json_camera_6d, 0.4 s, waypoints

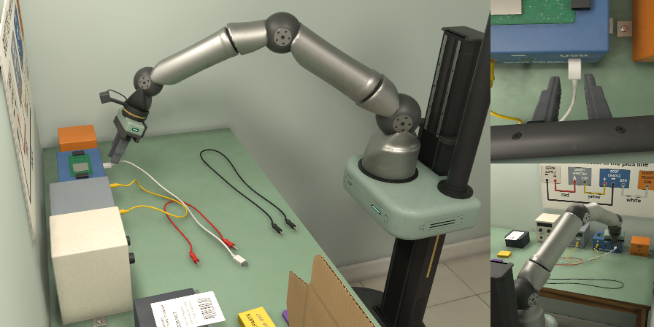R -351 -20 1422, -46 85 25, -40 -45 80, 26. Base. Camera 743, 4 -88 -48
{"arm": {"position": [-0.351, -0.020, 1.422], "rotation": [-0.792, -0.267, -0.549, -0.403, -0.446, 0.799], "gripper": 0.026}, "base": [0.000, 0.000, 0.000]}

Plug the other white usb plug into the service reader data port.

{"arm": {"position": [-0.271, -0.010, 1.352], "rotation": [-0.538, -0.082, -0.839, -0.781, -0.326, 0.533], "gripper": 0.026}, "base": [0.000, 0.000, 0.000]}
